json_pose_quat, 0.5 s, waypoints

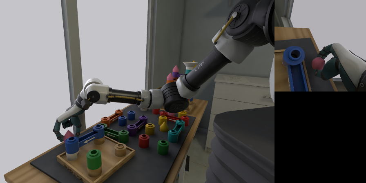R 514 -472 58, 0 0 -100, 99 -11 0, 37, tips 15 21 124, 24 72 125, 6 73 125, -10 40 60, -21 40 54. Base. Camera 414 146 410, -27 -92 -27, -96 27 2
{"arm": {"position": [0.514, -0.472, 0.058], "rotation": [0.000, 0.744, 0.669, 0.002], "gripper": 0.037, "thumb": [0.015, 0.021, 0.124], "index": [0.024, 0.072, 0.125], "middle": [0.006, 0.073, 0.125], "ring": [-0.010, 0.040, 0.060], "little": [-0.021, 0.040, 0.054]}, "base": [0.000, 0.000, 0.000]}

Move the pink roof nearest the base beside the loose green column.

{"arm": {"position": [0.484, -0.443, 0.057], "rotation": [0.000, 0.766, 0.643, 0.000], "gripper": 0.022, "thumb": [0.016, 0.036, 0.121], "index": [0.023, 0.065, 0.123], "middle": [0.006, 0.065, 0.123], "ring": [-0.011, 0.042, 0.056], "little": [-0.021, 0.041, 0.052]}, "base": [0.000, 0.000, 0.001]}
